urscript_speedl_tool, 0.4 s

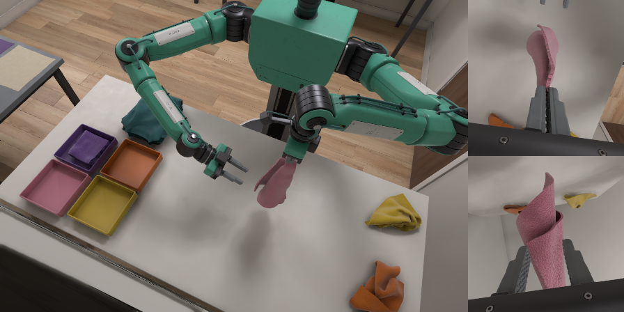R 62 859 421, 86 38 -35, 38 0 93, 40. L 180 647 373, -1 100 0, 40 0 91, 3. Base. Camera 1049, 3 86 50, 100 -4 0

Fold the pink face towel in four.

speedl(in_tool([-0.009, -0.001, -0.091, 0.00, 0.00, 0.00]), a=5) # right
rq_move(162) # right
speedl(in_tool([0.001, 0.000, 0.000, 0.00, 0.00, 0.00]), a=5) # left
rq_move(247) # left
set_base([0.000, 0.000, 0.000])
